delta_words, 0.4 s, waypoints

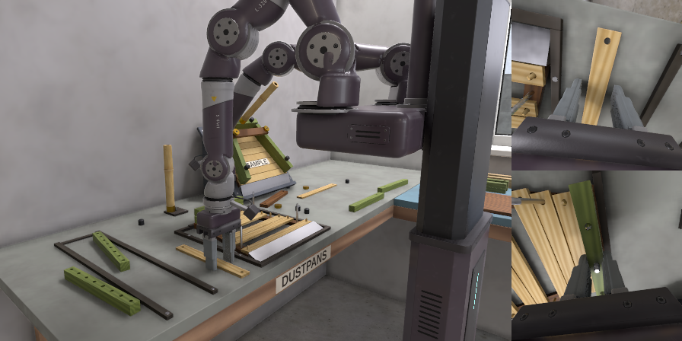R -113 326 1084, -1 100 1, -76 -1 65, 21. L -84 372 778, 0 100 0, -65 0 -76, 45. Base. Camera 388, 0 20 98, 100 0 0

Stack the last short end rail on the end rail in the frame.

R down 1 open 12 L away 1 tipaway 0 close 40 B500500500
